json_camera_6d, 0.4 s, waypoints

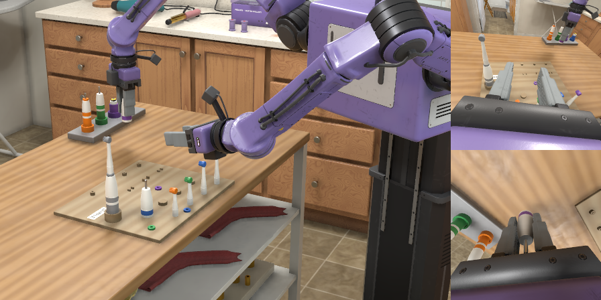R -267 -109 1970, 0 93 37, 56 31 -77, 25. L -95 -30 1520, -71 -2 71, 68 -26 68, 42. Base. Camera 742, 0 -93 -37
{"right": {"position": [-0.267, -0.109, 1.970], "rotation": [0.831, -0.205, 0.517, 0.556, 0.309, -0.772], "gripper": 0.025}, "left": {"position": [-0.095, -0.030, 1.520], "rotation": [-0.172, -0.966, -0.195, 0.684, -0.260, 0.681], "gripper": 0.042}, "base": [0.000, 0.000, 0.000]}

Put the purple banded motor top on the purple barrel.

{"right": {"position": [-0.312, -0.173, 2.088], "rotation": [0.825, -0.209, 0.525, 0.565, 0.307, -0.766], "gripper": 0.017}, "left": {"position": [-0.096, -0.030, 1.519], "rotation": [-0.172, -0.965, -0.197, 0.685, -0.260, 0.681], "gripper": 0.042}, "base": [0.000, 0.000, 0.000]}
